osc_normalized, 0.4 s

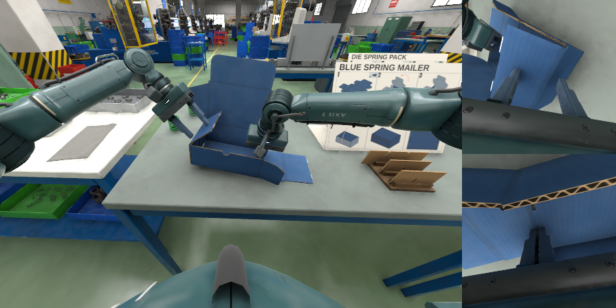R 510 -98 17, 27 5 -96, 18 98 10, 3. L 524 104 119, -11 -61 -79, -3 79 -61, 59. Base. Head 0 40. Camera 112 1 363, 76 0 -64, 0 -100 0

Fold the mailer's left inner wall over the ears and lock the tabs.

[0.000, 0.000, 0.000, 0.000, 0.000, 0.000, 1.00, 0.009, -0.064, -0.069, 0.416, -0.147, -0.119, -0.09, 0.000, 0.000, 0.000, 0.000, 0.000]
